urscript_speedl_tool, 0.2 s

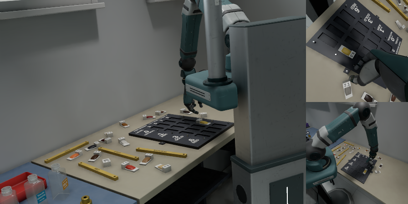R 167 519 1692, 47 80 37, -62 60 -51, 12, tips 15 27 124, 15 67 126, 7 43 73. Base. Camera 582, -3 26 96, 99 11 0

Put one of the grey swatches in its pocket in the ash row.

speedl(in_tool([-0.039, -0.049, 0.045, -0.38, -0.25, -1.46]), a=5)
rq_move(222)
set_thumb([0.000, 0.000, 0.000])
set_index([0.000, 0.000, 0.000])
set_middle([-0.002, 0.002, 0.005])
set_base([0.000, 0.000, 0.00])
